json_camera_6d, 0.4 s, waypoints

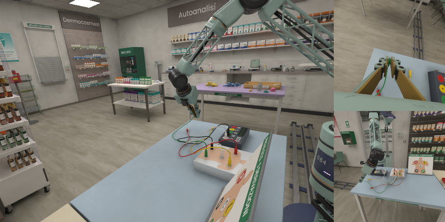R 200 21 1111, 42 58 70, 85 3 -53, 11. Camera 451, -6 -95 -30
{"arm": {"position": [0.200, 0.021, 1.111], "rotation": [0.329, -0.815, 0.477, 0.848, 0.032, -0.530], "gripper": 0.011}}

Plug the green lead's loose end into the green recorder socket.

{"arm": {"position": [0.269, 0.008, 1.037], "rotation": [0.399, -0.420, 0.815, 0.895, -0.014, -0.446], "gripper": 0.000}}
